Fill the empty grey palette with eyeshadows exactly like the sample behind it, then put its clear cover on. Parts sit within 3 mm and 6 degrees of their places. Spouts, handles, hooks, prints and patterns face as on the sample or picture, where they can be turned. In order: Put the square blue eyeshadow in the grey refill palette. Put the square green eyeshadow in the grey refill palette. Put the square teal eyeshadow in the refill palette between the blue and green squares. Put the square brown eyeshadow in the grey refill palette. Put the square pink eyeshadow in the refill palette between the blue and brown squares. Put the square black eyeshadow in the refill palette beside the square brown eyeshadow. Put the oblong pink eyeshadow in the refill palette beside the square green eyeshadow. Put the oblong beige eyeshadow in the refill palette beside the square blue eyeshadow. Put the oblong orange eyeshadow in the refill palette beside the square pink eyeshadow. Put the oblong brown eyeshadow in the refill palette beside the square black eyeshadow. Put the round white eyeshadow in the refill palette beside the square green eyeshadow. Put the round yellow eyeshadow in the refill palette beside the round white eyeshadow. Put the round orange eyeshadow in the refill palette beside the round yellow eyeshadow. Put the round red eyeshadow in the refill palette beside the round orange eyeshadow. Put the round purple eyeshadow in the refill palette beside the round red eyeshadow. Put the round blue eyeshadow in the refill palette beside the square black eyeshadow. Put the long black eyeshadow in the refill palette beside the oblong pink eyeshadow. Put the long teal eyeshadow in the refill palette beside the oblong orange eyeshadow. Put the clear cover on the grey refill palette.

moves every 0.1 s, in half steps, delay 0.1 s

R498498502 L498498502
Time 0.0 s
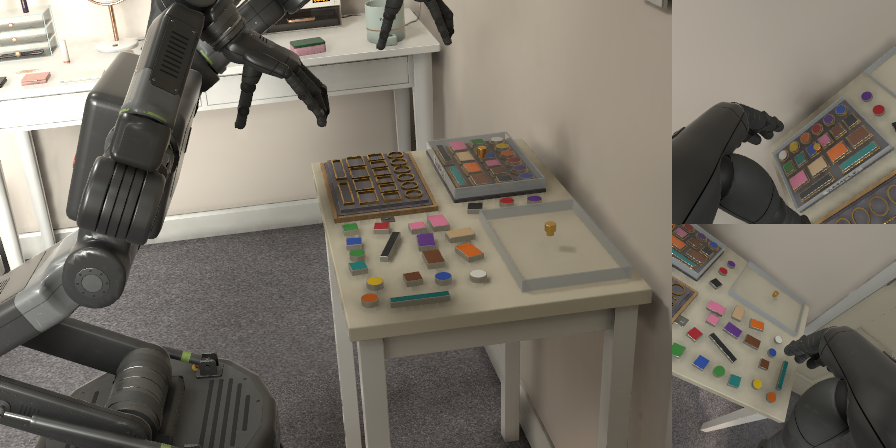C526 R472608555500600500600500503096t515488623i521606624m504606625r487607622l472604602e423613502 L526606640500600500400500497096t515512623i521394624m504394625r487393622l472396602e470588705

B500498500
B499491500
B499482500
B498473500
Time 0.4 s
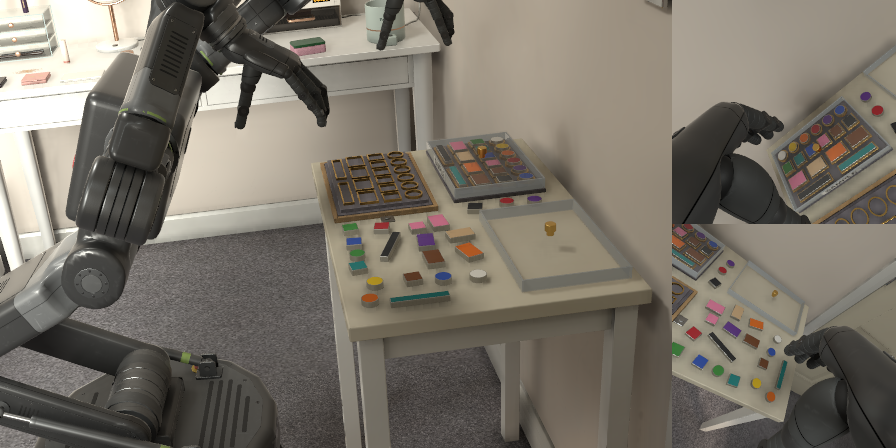C526 R471608554500600500600500503096t515488623i521606624m504606625r487607622l472604602e423613501 L526606638500600500400500497096t515512623i521394624m504394625r487393622l472396602e470588704

B498465500
B497456500
B497449500
B497444500
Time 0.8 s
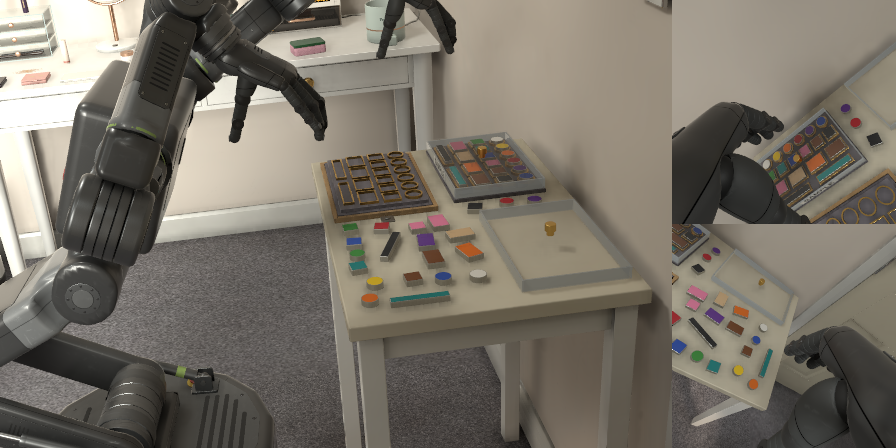C526 R471608538500600500600500503096t515488623i521606624m504606625r487607622l472604602e423613487 L525606622500600500400500497096t515512623i521394624m504394625r487393622l472396602e469588690

B496440501
B496437501
B496434500
B496433500
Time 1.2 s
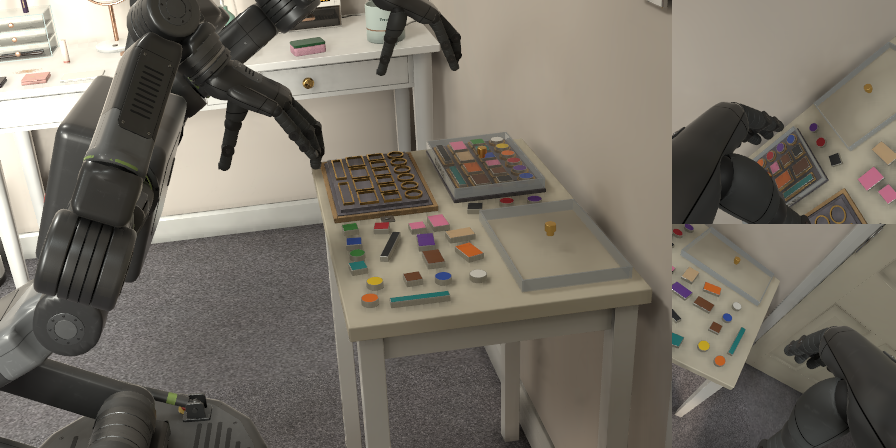C526 R470608513500600500600500503096t515488623i521606624m504606625r487607622l472604602e422613463 L525606597500600500400500496096t515512623i521394624m504394625r487393622l472396602e469588666

B496432500
B496435501
B496437500
B496442500
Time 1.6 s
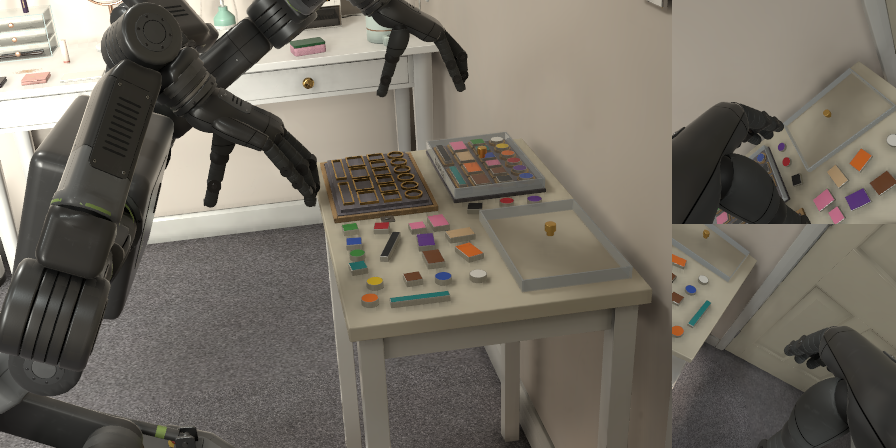C526 R470608485500600500600500504096t515488623i521606624m504606625r487607622l472604602e422613436 L524606570500600500400500496096t515512623i521394624m504394625r487393622l472396602e468588638

B497447500
B497453500
B498461500
B498469500
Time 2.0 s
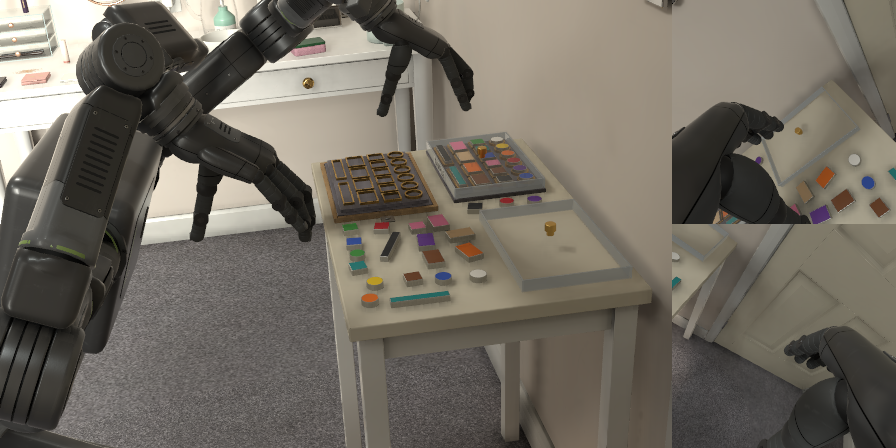C526 R469608464500600500600500504096t515488623i521606624m504606625r487607622l472604602e421613413 L523606548500600500400500496096t515512623i521394624m504394625r487393622l472396602e467588616

B499478500
B499487500
hold
hold
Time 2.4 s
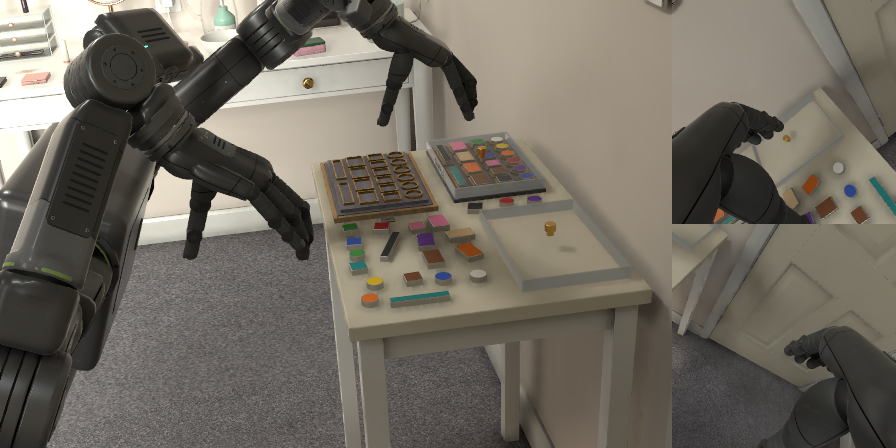C526 R469608456500600500600500504096t515488623i521606624m504606625r487607622l472604602e421612403 L523606540500600500400500496096t515512623i521394624m504394625r487393622l472396602e467588606

hold
hold
hold
R498498500 L498498500
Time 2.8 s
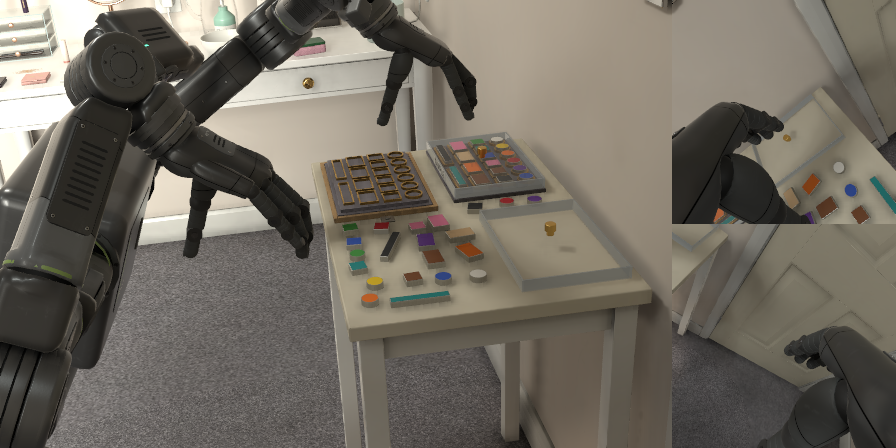C526 R469608456500600500600500503096t515488623i521606624m504606625r487607622l472604602e421613403 L523606541500600500400500496096t515512623i521394624m504394625r487393622l472396602e467588606

Li499500500m500510500r500504501
Li497500500m500534493r500524499l501512505
Li495500500m501555471r501558481l504543504
Li495500500m502549457r502559455l507563480
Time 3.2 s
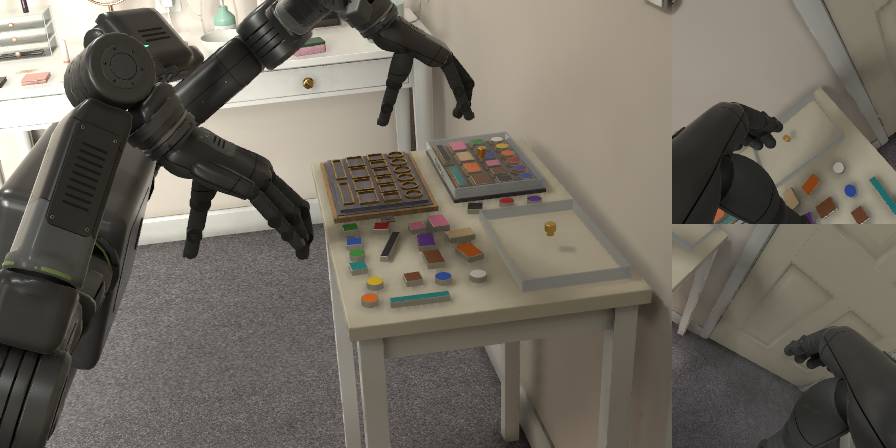C526 R469608456500600500600500503096t515488623i521606624m504606625r487607622l472604602e421613403 L523606541500600500400500496091t515512623i519394624m504418622r487410622l473403606e467588606

Lm502527462r503538450l506550456
Lm501508480r501511468l503522458
Lm500502492r501501489l500502476
Lm500500495
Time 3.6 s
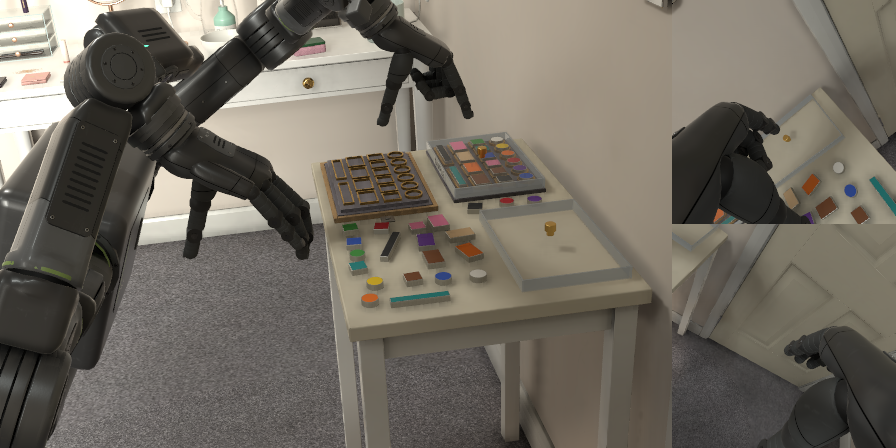C526 R469608456500600500600500503096t515488623i521606624m504606625r487607622l472604602e421613403 L523606541500600500400500496072t515512623i515395624m506457579r490461571l479462565e467588606

Lm500500496r500500498l500499497
Lr500499496l501499498
hold
L496500504t500498501i500508502
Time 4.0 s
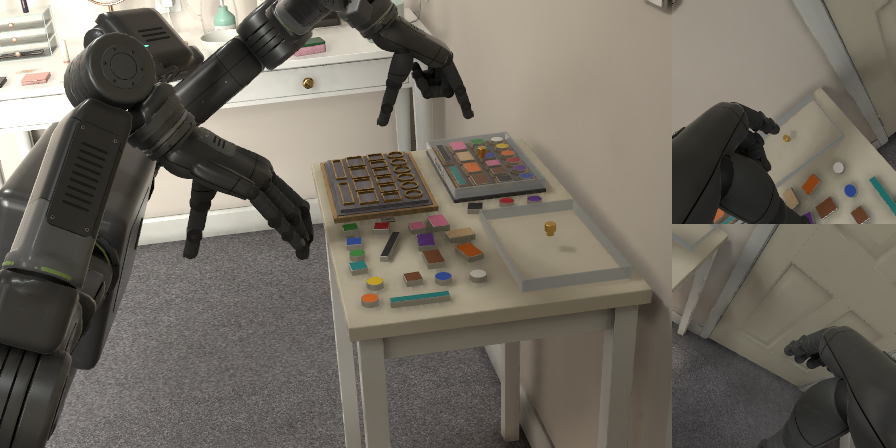C526 R469608456500600500600500503096t515488623i521606624m504606625r487607622l472604602e421613403 L523606541500600500400500496072t515512623i515395624m506457575r490460568l479461560e467588606

L488512513t500493502i500513502r500500499
L479530526t500488501i500516501
L467552540t500487501i500512500
L458568551i500510500
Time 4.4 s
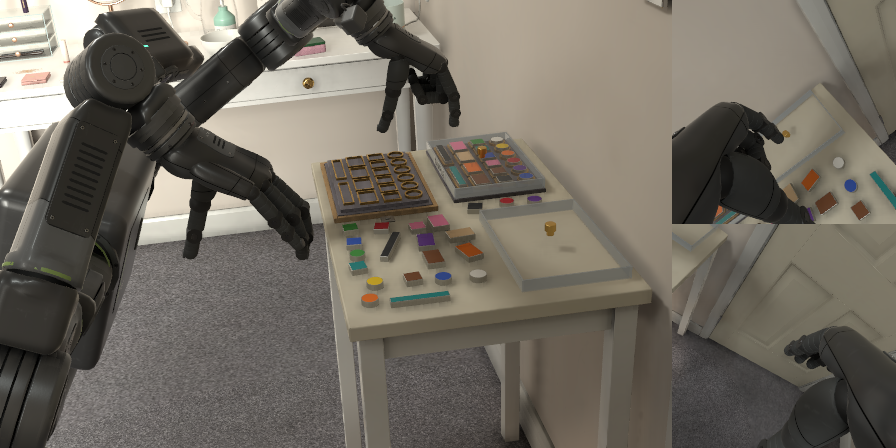C526 R469608456500600500600500503096t515488623i521606624m504606625r487607622l472604602e421613403 L521610543500600500400500496056t515504625i515410626m506457575r490460567l479461560e467590609

L451578559500502500500t500495499i500512500
L449582560t500496498i500512500e486544587
L446584562500502498500t500492499i500506500e478540584
L446584562t500490500i500505500
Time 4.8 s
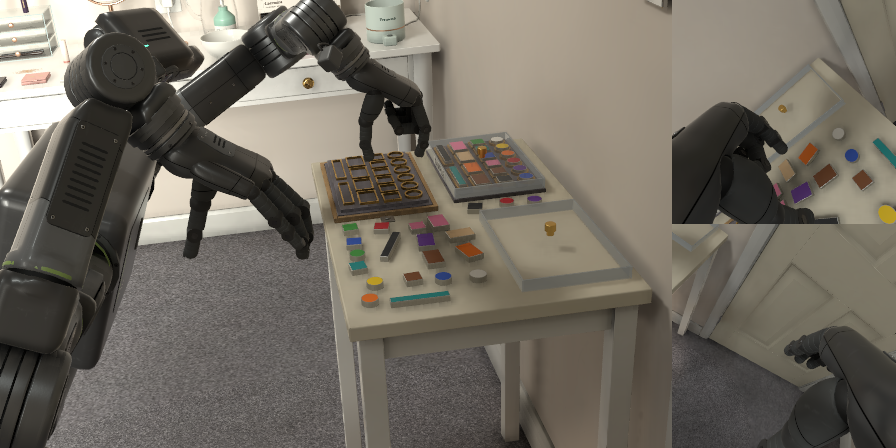C526 R469608456500600500600500503096t515488623i521606624m504606625r487607622l472604602e421613403 L512625554501600500400501497039t515495624i515424626m506457575r490460566l479461560e466597625

L447584560t500488500
L449586560t500498500i500501500
L451586561500502500500t500494499i500509498m500500499r500500499l500500499
L451584561t500499500i500501500m500499500l499500500
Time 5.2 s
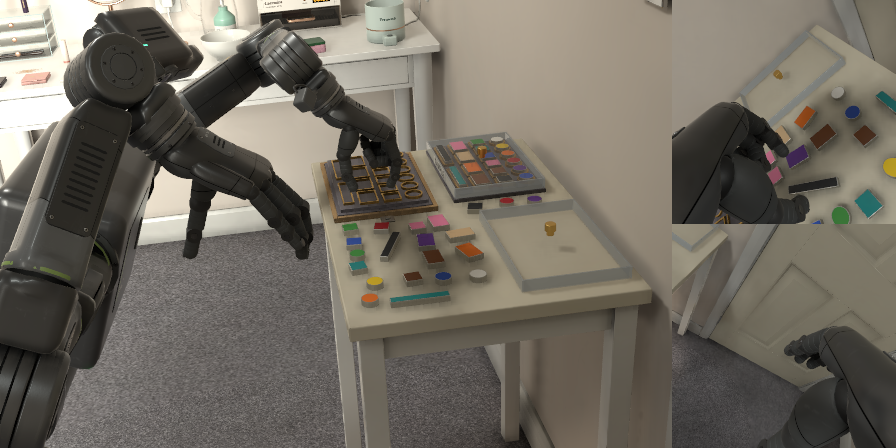C526 R469608456500600500600500503096t515488623i521606624m504606625r487607622l472604602e421613403 L502642566502600500400502498028t515485624i515426626m506457574r490460566l479461560e461606640

L456586553t500496500l500500501e461546558
L463588542t500497500i500501500l500500501
L477578525t501488499i501511498m500500498r500500498l501500498
L489560511500500500500t500499500i500499500m500501500r500500501l500500499
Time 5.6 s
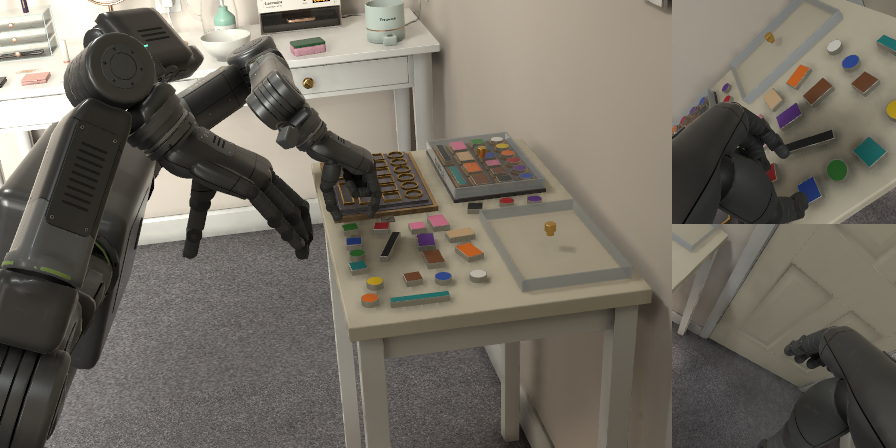C526 R469608456500600500600500503096t515488623i521606624m504606625r487607622l472604602e421613403 L495659575502600500400502498023t515481624i515430625m506456574r490460566l479461560e453616652

L496534504t499501501m500500501r500500501
Lt499504501i499493501l500500501
hold
hold
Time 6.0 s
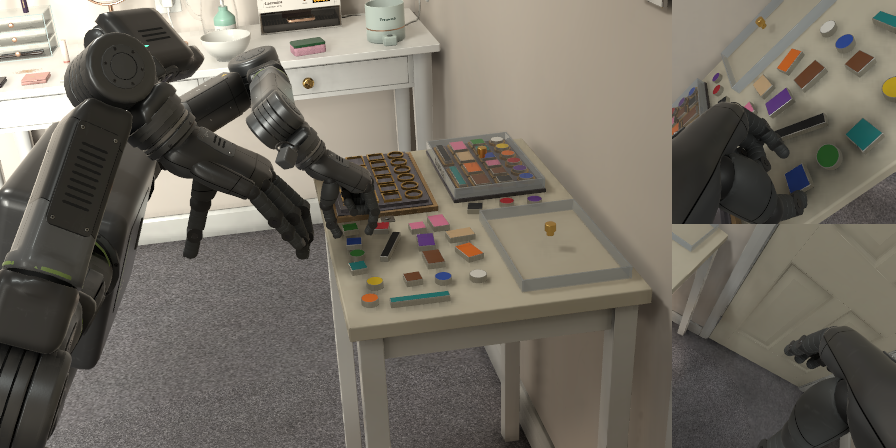C526 R469608456500600500600500503096t515488623i521606624m504606625r487607622l472604602e421613403 L494665576502600500400502498023t515480625i515428625m506456575r490460566l479461559e453620653

hold
hold
L500496502
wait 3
L498498502
L498502502
L498506504
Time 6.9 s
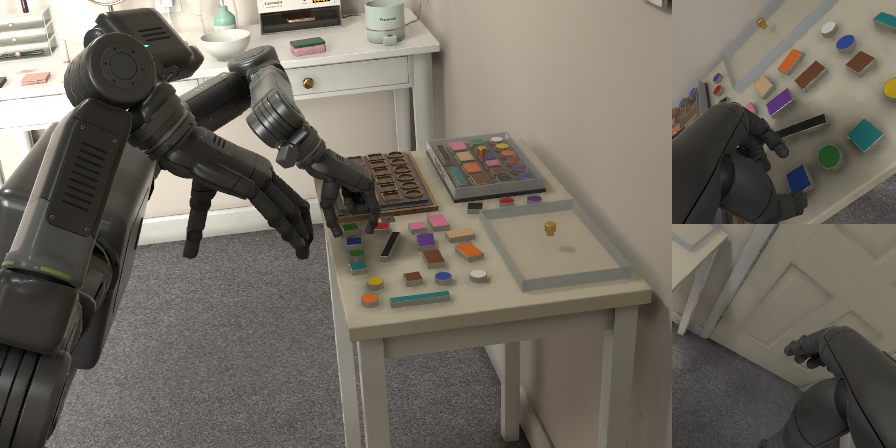C526 R469608456500600500600500503096t515488623i521606624m504606625r487607622l472604602e421613403 L494665576502600500400502498023t515480625i515428625m506456575r490460566l479461559e453620654

L498508504
L498508504
L498508504
L498510504
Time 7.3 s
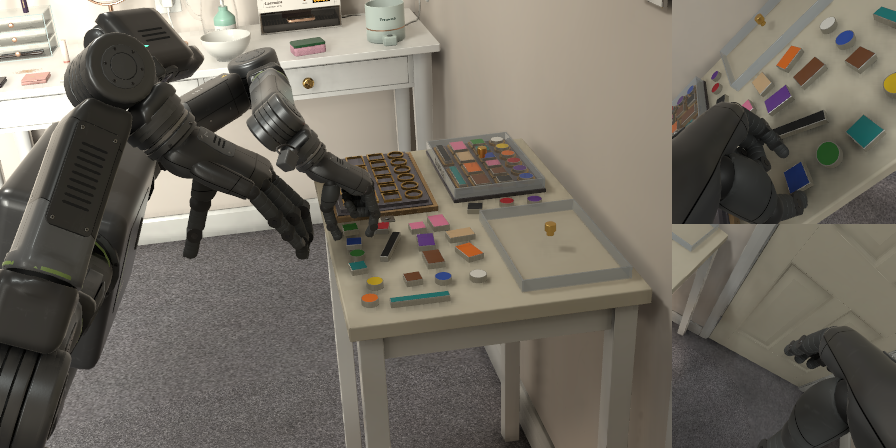C526 R469608456500600500600500503096t515488623i521606624m504606625r487607622l472604602e421613403 L494667576502600500400502498023t515480625i515428625m506456575r490460566l479461559e452621654

L498510502
L498510502
L498510502
L498510502
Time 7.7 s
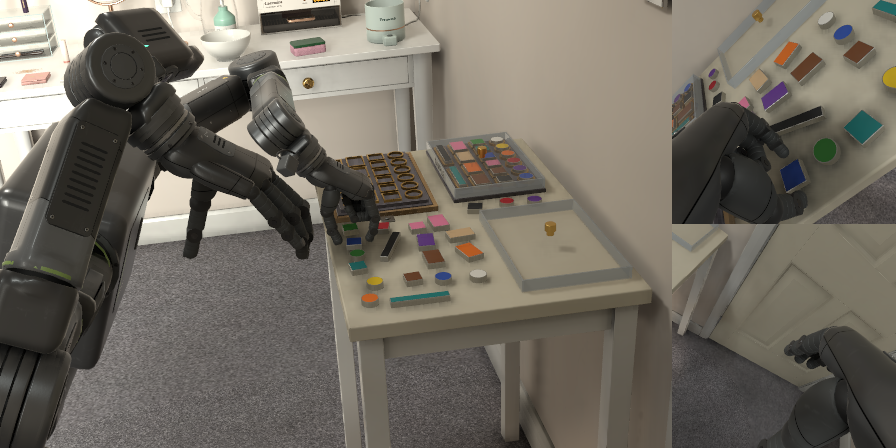C526 R469608456500600500600500503096t515488623i521606624m504606625r487607622l472604602e421613403 L494669576502600500400502498023t515480625i515428625m506456575r490460566l479461559e452623654

L498510502
L498508502
L498498502
hold
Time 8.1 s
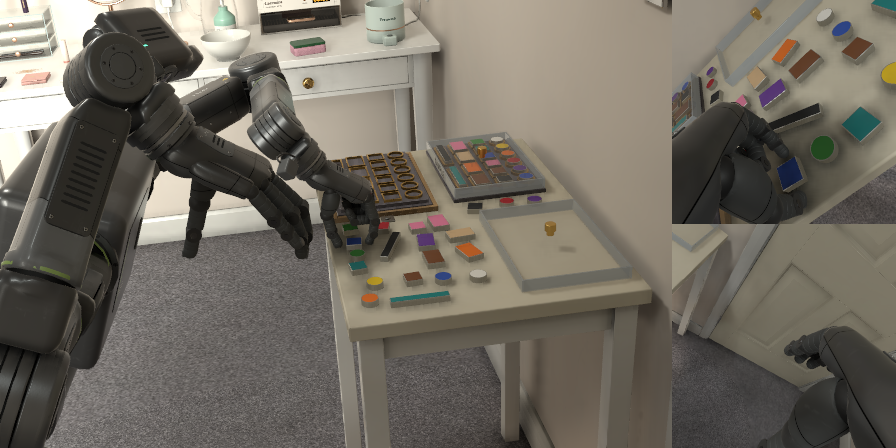C526 R469608456500600500600500503096t515488623i521606624m504606625r487607622l472604602e421613403 L494670576502600500400502498022t515479625i515428625m506456575r490460566l479461559e452623654

hold
Lt500500499
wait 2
Lt500497500i500503500
Lt500496501i500505500
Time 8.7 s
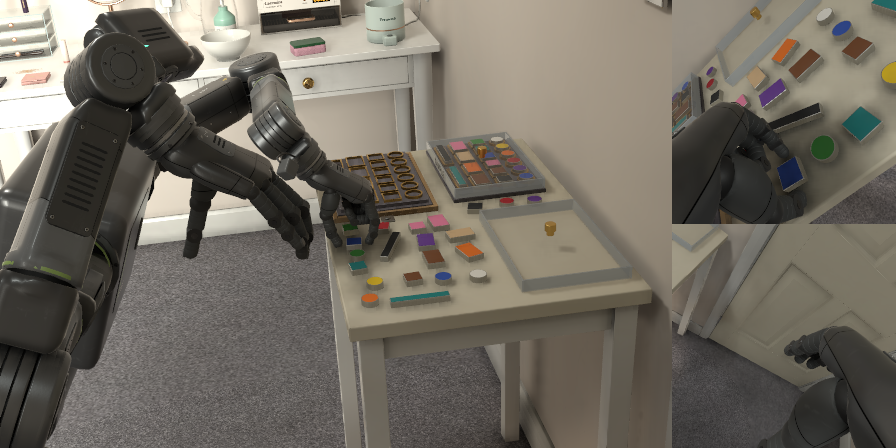C526 R469608456500600500600500503096t515488623i521606624m504606625r487607622l472604602e421613403 L494670577502600500400502498022t515479624i515428625m506456575r490460566l479461559e452623654

hold
Lt500496500i500505500
Lt500495500i500505500
Lt500495500i500505500
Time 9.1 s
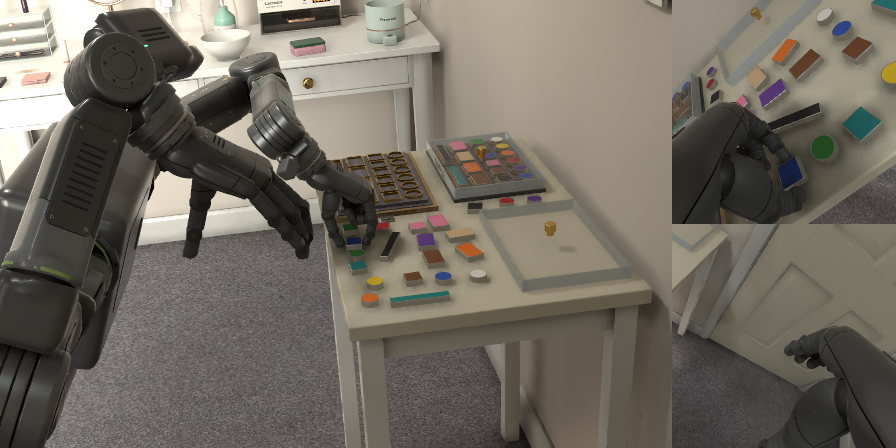C526 R469608456500600500600500503096t515488623i521606624m504606625r487607622l472604602e421613403 L494670577502600500400502498015t515475625i515433626m506456575r490460566l479461559e452623654

Lt500495500i500505500
Lt500496499i500504499m500500499r500500499
Lt501492497i501508497m500500497r500500497l500500498
Li501509497l501500497
L500494502t500490498i501510498m500500497r500500497
L499476508i501509498m500500497r500500497l501499497
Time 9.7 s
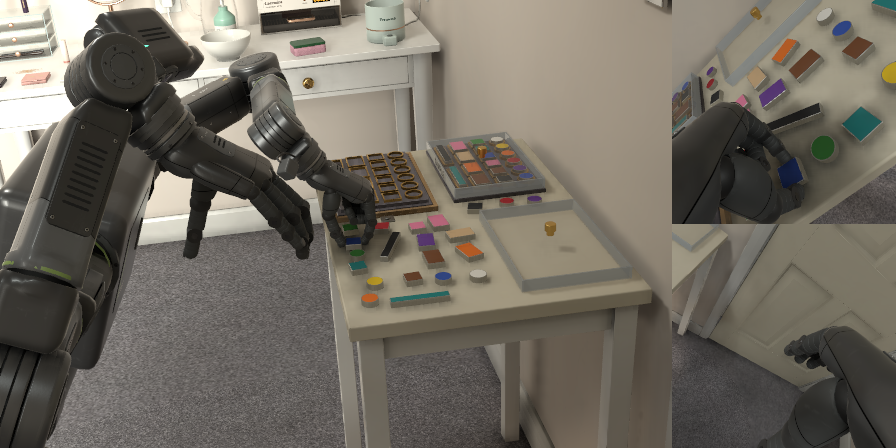C526 R469608456500600500600500503096t515488623i521606624m504606625r487607622l472604602e421613403 L494670577502600500400502498012t515473624i515436625m506456572r490460564l479461558e452623654

L504456521500498498500m500500497r500500497
L510454555500496498500t501490498m500500497r500500497l500500498
L517466593500494500500m500500497r500500497l500500498
L522480617500494500500
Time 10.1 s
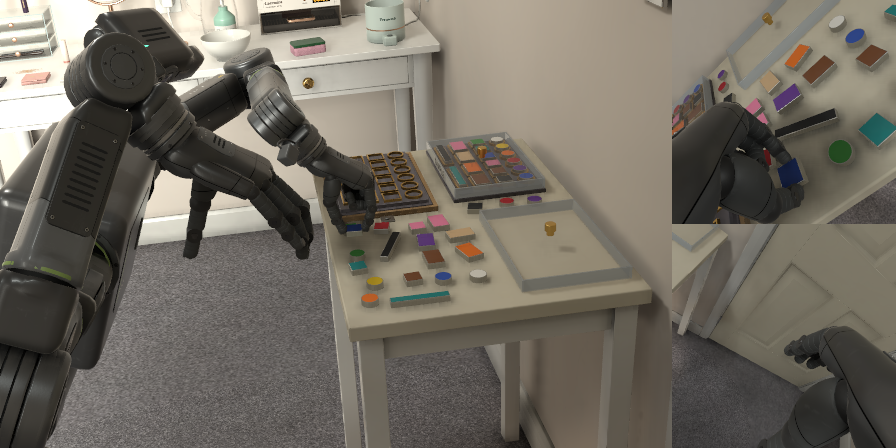C526 R469608456500600500600500503096t515488623i521606624m504606625r487607622l472604602e421613403 L495664581503600500400503497011t515472625i515436626m506456569r490460560l479460555e449622657

L526488626500494500500m500500497r500499497l500499498e403520555
L526492626500494500500e406516545
L526492626500494500500m500500497l500499498
L526492624500494498500m500500497r499499499
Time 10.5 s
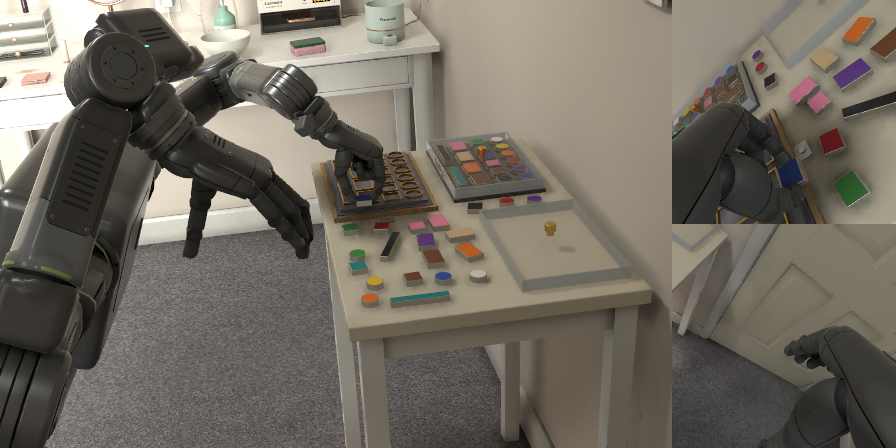C526 R469608456500600500600500503096t515488623i521606624m504606625r487607622l472604602e421613403 L500661604502600500400502493011t515472625i515436626m506456566r491459557l479459552e431625668

L524494624500494498500
L524494622500494498500
L523496615500494500500m500499500r500498499l500499500
L518506589
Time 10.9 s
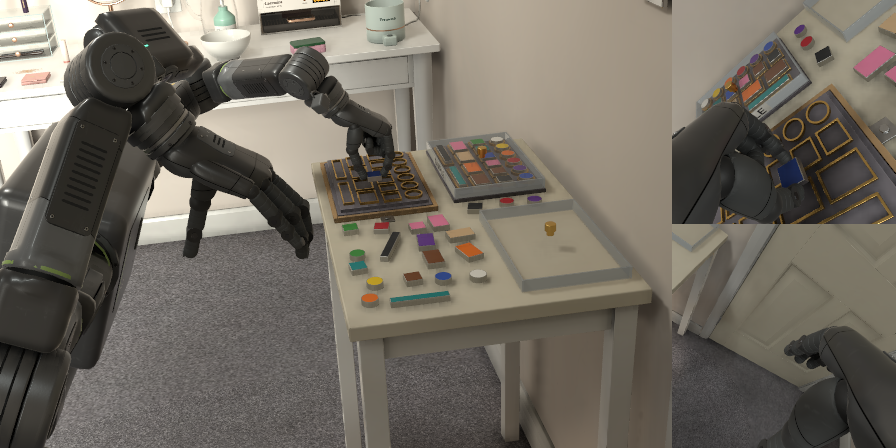C526 R469608456500600500600500503096t515488623i521606624m504606625r487607622l472604602e421613403 L505660627503600500401503489011t515472625i515436626m506456563r490458556l478459551e417629672

L511514560
L505512527
L501504510502498498500
hold
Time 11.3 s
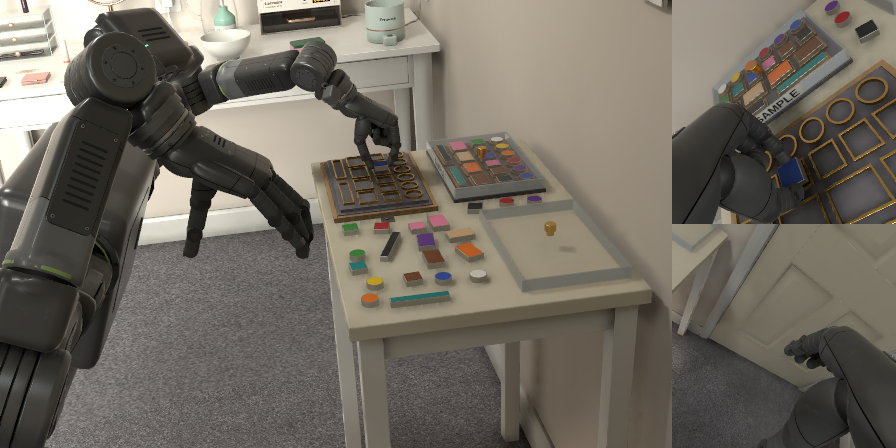C526 R469608457500600500600500503096t515488623i521606624m504606625r487607622l472604602e421613403 L508662641502600500401502488012t515472625i515436626m506455563r490457556l478458551e413631673

hold
L498498500500500500500
hold
L500502500
L500504498500500502500
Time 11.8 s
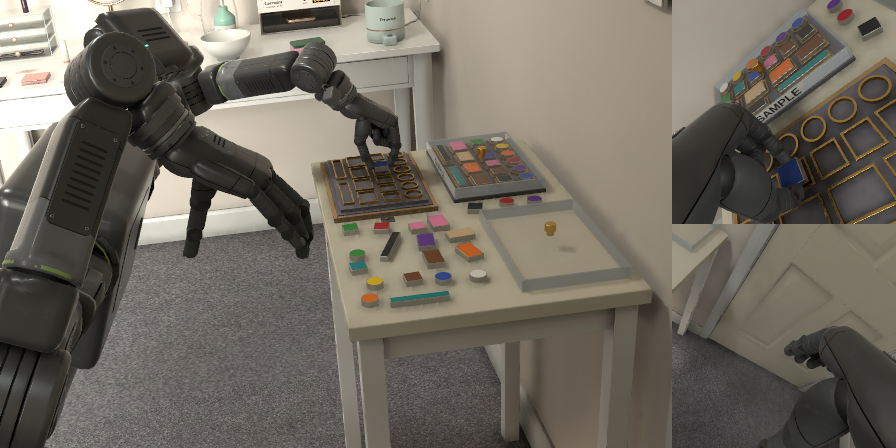C526 R469608457500600500600500503096t515488623i521606624m504606625r487607622l472604602e421613403 L508663641503600500401503487012t515472625i515436626m506455563r490457556l478458551e413631673

L500508498
L498506498
hold
hold
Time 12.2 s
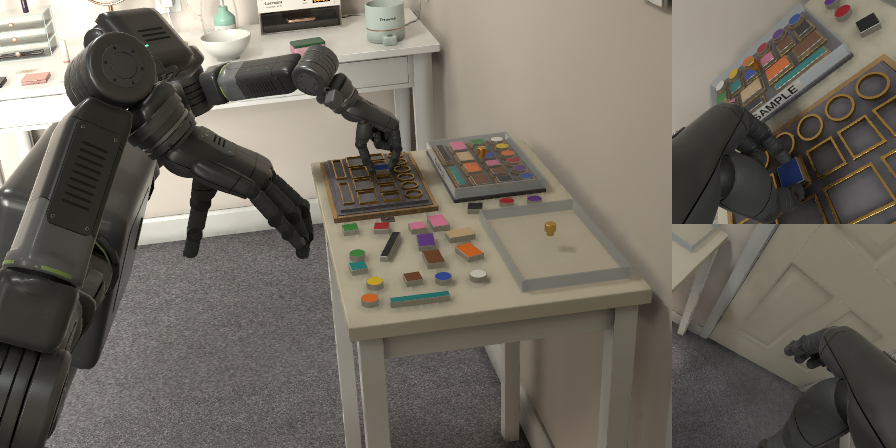C526 R469608457500600500600500503096t515488623i521606624m504606625r487607622l472604602e421613403 L508664641502600500401502487012t515472625i515436626m506455563r490457556l478458551e413631673

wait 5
Lt501495499i501505499
Lt500499500i500501500
L498498498t500501500i500499500
Lt500502500i500499500
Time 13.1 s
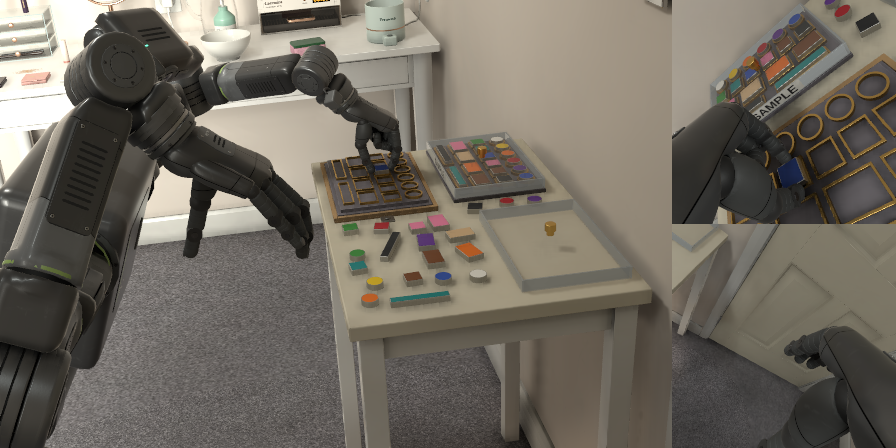C526 R469608457500600500600500503096t515488623i521606624m504606625r487607622l472604602e421613403 L508664641502600500401502487013t515473625i515435626m506455563r490457556l478458551e413631673

Lt500502500i500498500
L498498500t500503500i500497500
Lt500506500i500495500m500502503r500502504l501502502
Li500497500m500501506l500501503
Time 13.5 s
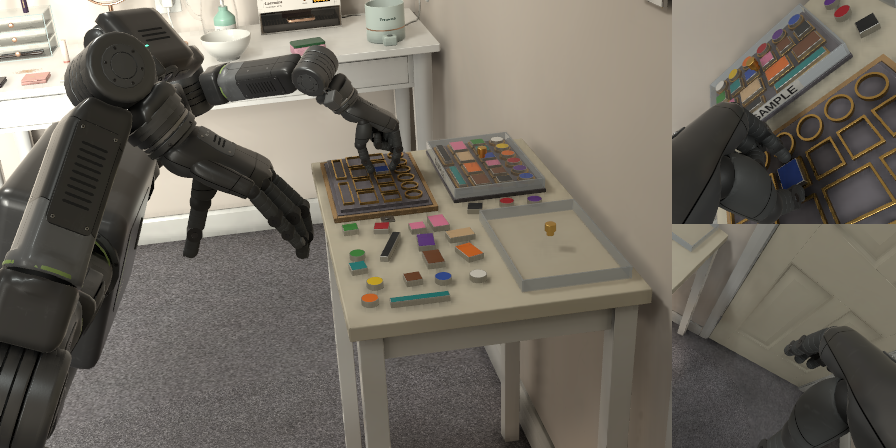C526 R469608457500600500600500503096t515488623i521606624m504606625r487607622l472604602e421613403 L508664640502600500401502487015t515474625i515432626m506455563r490457556l478458551e413631673

Lt501506500i500497500r500502507l501502505
Lt501506500m500500503l500501504
Lt501507500i500497499m500500502
Lm500500502r500500502l500500502
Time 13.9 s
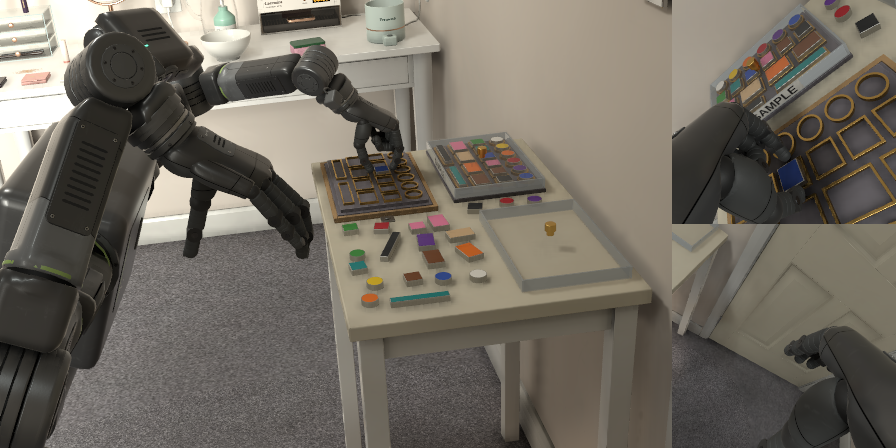C526 R469608456500600500600500503096t515488623i521606624m504606625r487607622l472604602e421613403 L508664640502600500401502487016t515475624i515431625m507456569r490459563l478460556e413631673

Li499496500m500500502r500500502
Lt500503501i499498501m500500505r500500503l501501503
Lt500499500i500502500m500500503r500500501l501501502
Lt500494500i501508499m500500499r500500498l500500499
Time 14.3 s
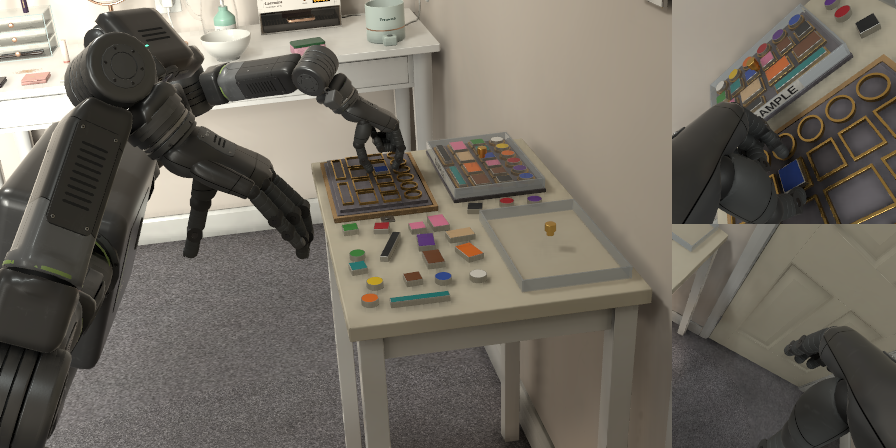C526 R469608456500600500600500503096t515488623i521606624m504606625r487607622l472604602e421613403 L508664640502600500401502487019t516477624i515428625m507456573r490459566l479461559e413631673

Lt500493499i501509498m500500497l501500497
Ll501500498
L496496500t500499500i501505499m500501500l501500500
L494494497t500504501i501500500m500500502r500500502l500500502
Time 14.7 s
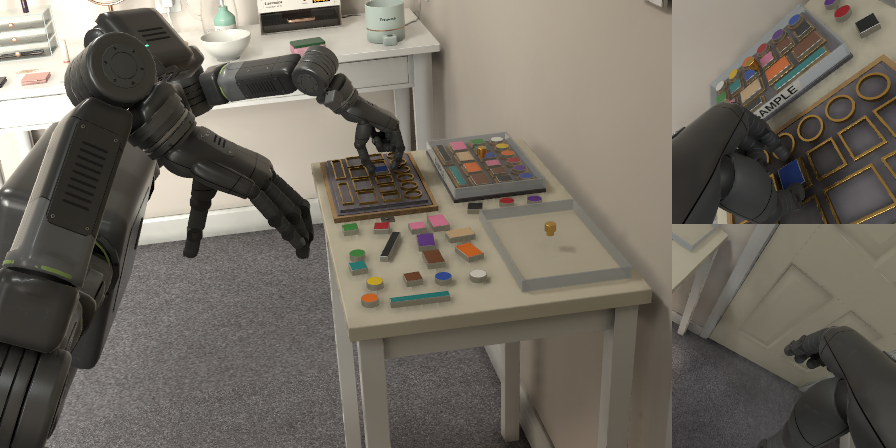C526 R469608456500600500600500503096t515488623i521606624m504606625r487607622l472604602e421613403 L508664640502600500401502487014t515473623i515430625m507456570r490460563l479461557e413631673

L492482485t499507501i500497500
L486470466t500507501i500497500m500500503r500500502
L478472433t500505500l500500501
L471486404500498500500e533484494
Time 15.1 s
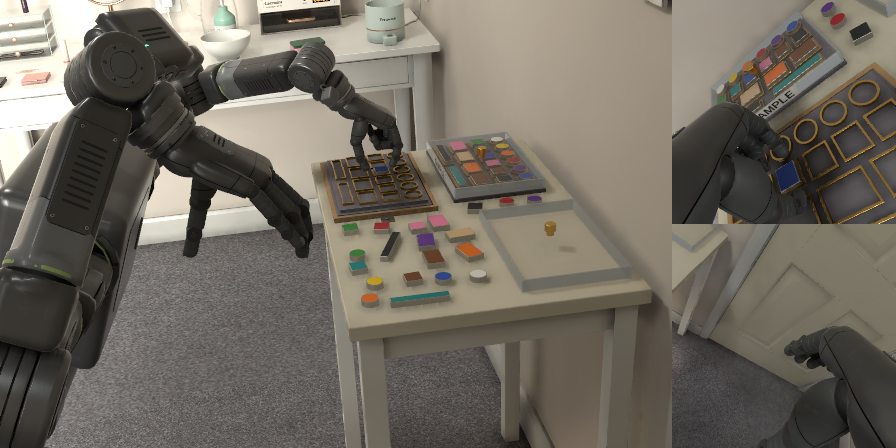C526 R469608457500600500600500503096t515488623i521606624m504606625r487607622l472604602e421613403 L506661637502600500401502487022t515479624i515427625m507457573r490460565l479461559e414630673

L467496383
L466498381500496500500
L464498381
L462500381
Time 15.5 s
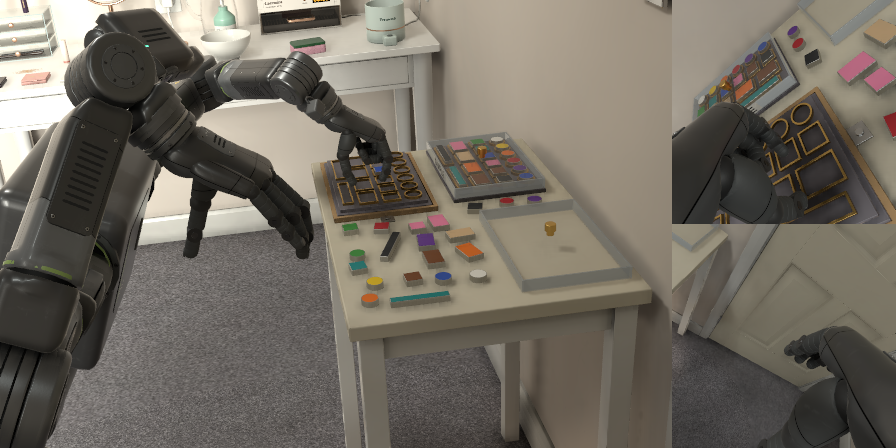C526 R469608456500600500600500503096t515488623i521606624m504606625r487607622l472604602e421613403 L500660615502600501401502485024t515480624i515426625m507457574r490460566l479461559e422628671

L463500383500498500500e585472466
L466506393
L475514421
L484524450498498500500
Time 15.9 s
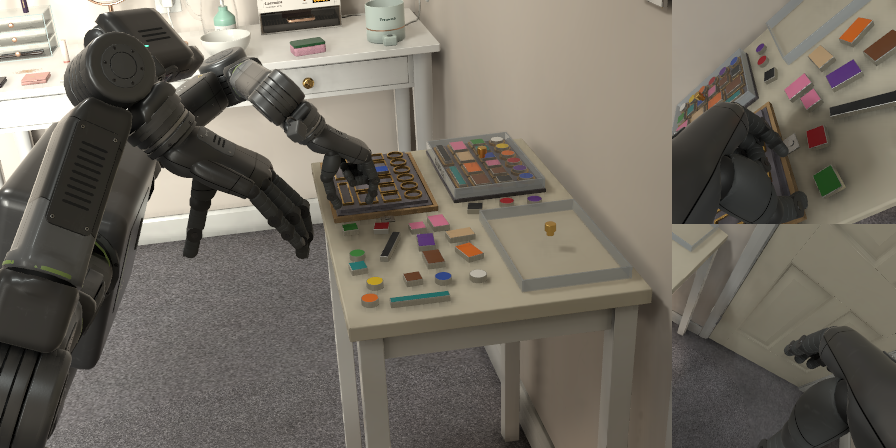C526 R469608456500600500600500503096t515488623i521606624m504606625r487607622l472604602e421613403 L494661594503600501401503484024t515480624i515426625m507457574r490460566l479461559e437623664

L492520479
hold
L498500502
hold
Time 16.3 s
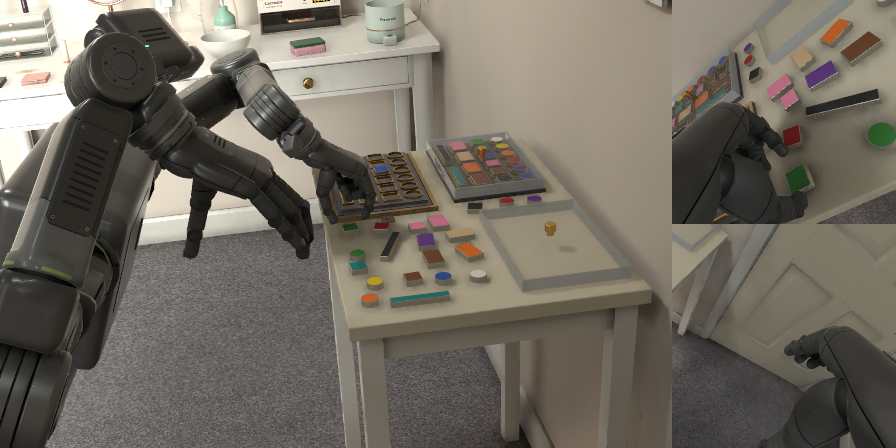C526 R469608456500600500600500503096t515488623i521606624m504606625r487607622l472604602e421613403 L492665589503600500401503483024t515480624i515426625m507457574r490460566l479461559e443623661

hold
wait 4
L498510504
L497522506502500500500
L497530506
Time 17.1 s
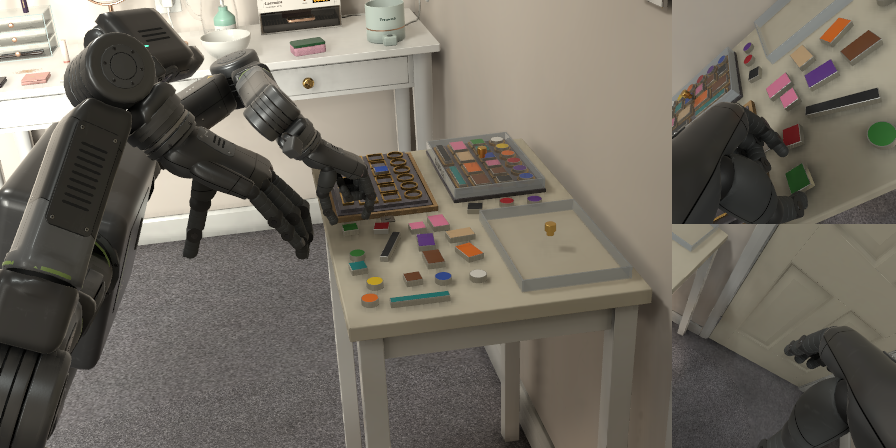C526 R469608456500600500600500503096t515488623i521606624m504606625r487607622l472604602e421613403 L492666590503600500401503483024t515480624i515426625m507457574r490460566l479461559e443623661

L498524504
L498514502
hold
hold
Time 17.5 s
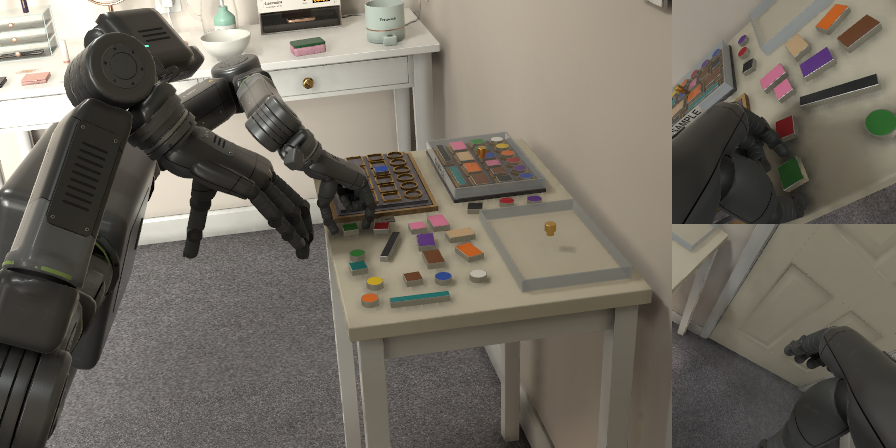C526 R469608456500600500600500503096t515488623i521606624m504606625r487607622l472604602e421613403 L492670590502600501401502483024t515480624i515426625m507457574r490460566l479461559e443626662

L500500500
hold
Lt500495500i500504500
hold
Li500504500
Lt501496500i500504500
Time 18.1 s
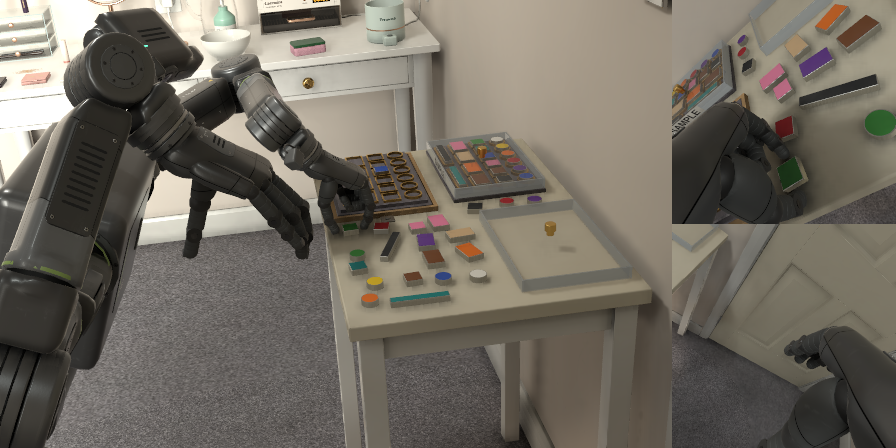C526 R469608456500600500600500503096t515488623i521606624m504606625r487607622l472604602e421613403 L492670590502600501401502483020t515478624i515429625m507457574r490460566l479461559e443626662

Lt500496500i499504500
L498500502500500500500t500496500i499504500
Lt500495500i500504500
Lt500495500i500505500
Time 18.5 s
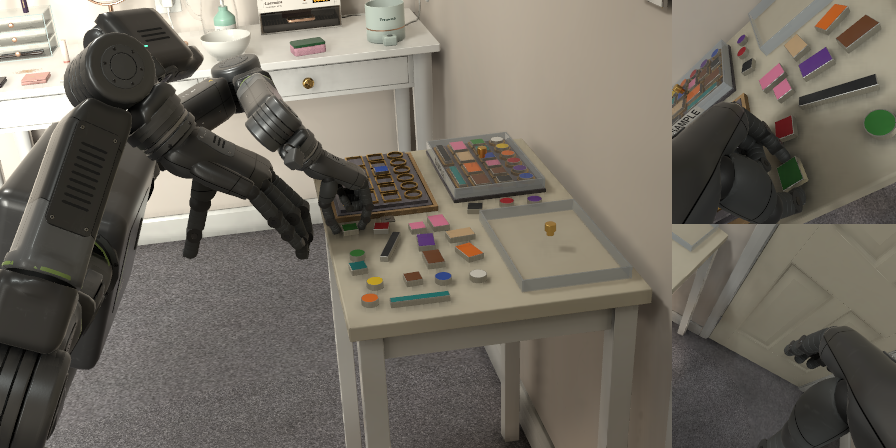C526 R469608456500600500600500503096t515488623i521606624m504606625r487607622l472604602e421613403 L492670590502600501401502483016t515476624i515433625m507457574r490460566l479461559e443626662

Lt500495500i500505500
Lt500494500i501505500
Lt501495499i501504499
Lt501491497i501507497m500500497r500500497l500500498
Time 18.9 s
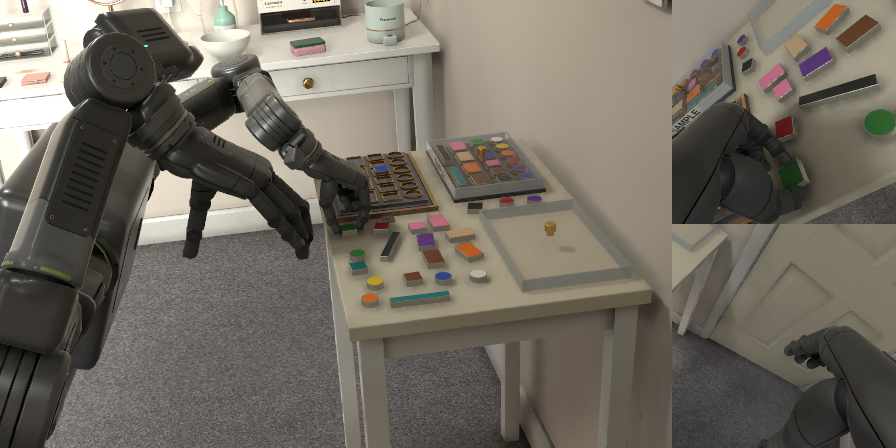C526 R469608456500600500600500503096t515488623i521606624m504606625r487607622l472604602e421613403 L492670590502600501401502483013t515475625i515437626m507457574r490460566l479461559e443626662

L500490502t501490497i501508497l501500497
L500466504t501489498i501509498m500500497r500500497
L503446525m500500497r500500497l501499497
L509444557m500500497e444486530
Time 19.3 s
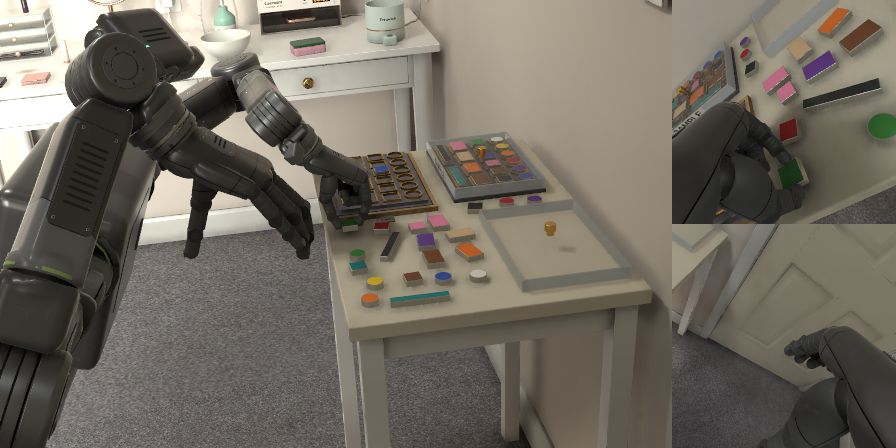C526 R469608456500600500600500503096t515488623i521606624m504606625r487607622l472604602e421613403 L492666590502600501401502484011t515473624i515437625m507457571r490460563l479461557e443625662

L515458592500502500500m500500497r500500497l500500498
L519478611m500500497r500500497l500500498
L520492621
L520500621500502498500m500500497r500499497l500499498
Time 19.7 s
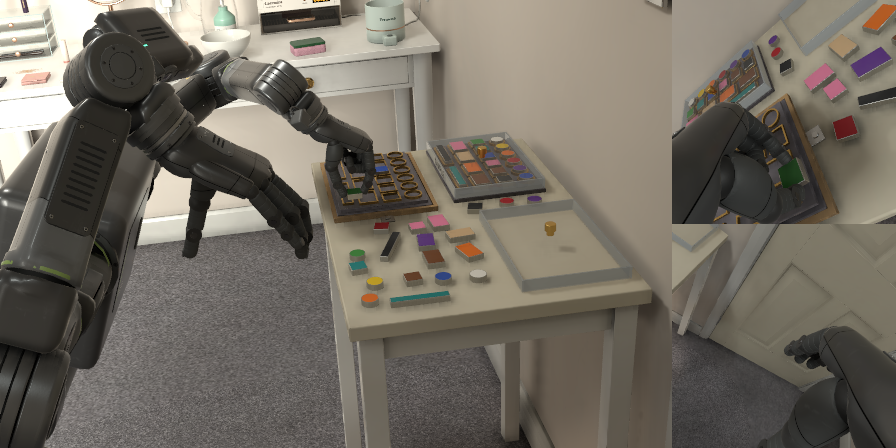C526 R469608456500600500600500503096t515488623i521606624m504606625r487607622l472604602e421613403 L496660608502600501401502484011t515473625i515437626m507457567r491460559l479460554e429625668

L520498621500504498500
L520498621
L520496621m500499498r499499499l500499499
L520498619500502500500
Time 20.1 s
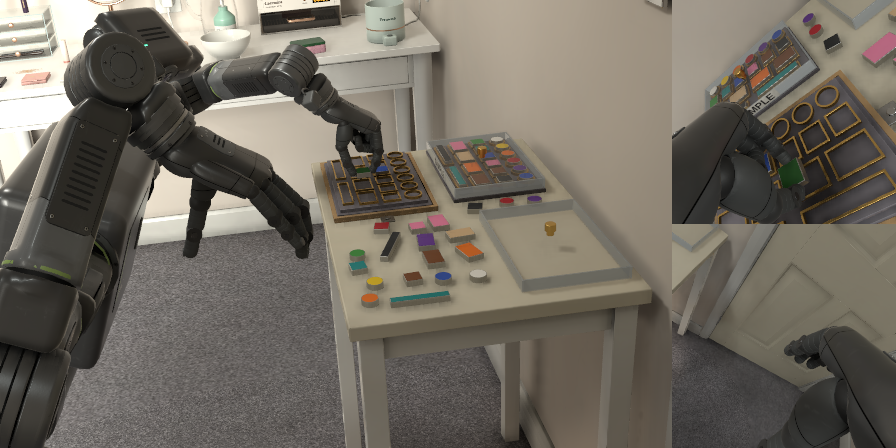C526 R469608456500600500600500503096t515488623i521606624m504606625r487607622l472604602e421613403 L500660631502600500401502486011t515473625i515437626m507457565r491459557l479459552e413630673

L520498617
L521500613500502498500m499499499r500499499
L517506599
L510514570
